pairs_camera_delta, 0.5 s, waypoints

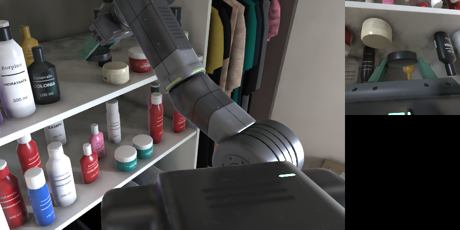R -182 -155 691, -66 40 64, -48 42 -77, 67. Camera 1796, 3 -87 -50

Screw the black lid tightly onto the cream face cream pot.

position x=+28 y=-9 z=+30 rotation rx=+1.3 ry=-22.7 rz=-11.3 grip=-10
